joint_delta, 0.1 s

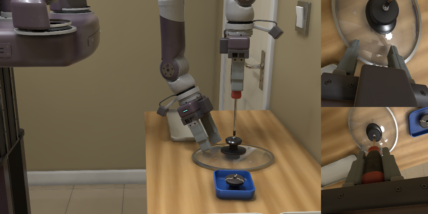R joints -13 39 27 77 -2 37 -153, 503 -95 202, 1 -2 -100, -22 -97 2, 30. L joints -32 61 32 83 -1 -27 2, 447 -59 31, 42 -28 -86, -53 -85 2, 56. Torso joints 930. Base. Camera 266 -1125 476, 4 95 -31, 100 -4 0

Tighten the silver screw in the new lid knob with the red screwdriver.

R502504500497500500502470 L494516498487527506476501 T499 B500500500
